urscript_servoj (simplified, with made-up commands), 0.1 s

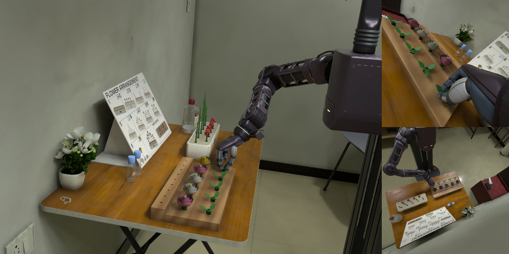R joints 65 52 -107 124 12 -51 87, 411 -85 45, 2 16 -99, 95 32 7, 0, tips 13 30 105, 13 48 106, 5 37 58, -8 34 52, -18 33 47. Torso joints 572. Base. Camera 419 1238 616, 9 -95 -31, -99 -11 7
servoj([1.1412, 0.9015, -1.8728, 2.1645, 0.2128, -0.8864, 1.5193])
rq_move(254)
set_thumb([0.013, 0.030, 0.105])
set_index([0.013, 0.048, 0.106])
set_middle([0.005, 0.037, 0.058])
set_ring([-0.008, 0.034, 0.052])
set_little([-0.018, 0.033, 0.047])
set_torso([0.572])
set_base([0.000, 0.000, 0.0000])

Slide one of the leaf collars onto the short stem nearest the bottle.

servoj([1.2214, 0.9359, -1.8937, 2.2304, 0.2770, -0.9008, 1.5002])
rq_move(255)
set_thumb([0.013, 0.034, 0.104])
set_index([0.014, 0.044, 0.105])
set_little([-0.017, 0.033, 0.048])
set_torso([0.571])
set_base([0.000, 0.000, -0.0006])
